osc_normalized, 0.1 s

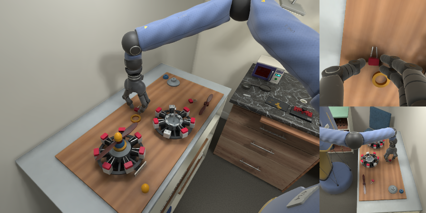R 843 -125 38, 0 0 -100, -91 -41 0, 35, tips 0 -29 177, 15 28 178, -15 29 178. Base. Camera 249 267 672, 54 -51 -66, -66 -75 4

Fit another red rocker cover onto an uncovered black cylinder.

[0.000, -0.001, -0.013, 0.000, 0.000, 0.000, 0.65, 0.000, 0.020, 0.003, 0.000, -0.013, 0.003, 0.000, -0.013, 0.003, 0.000, 0.000, 0.000]
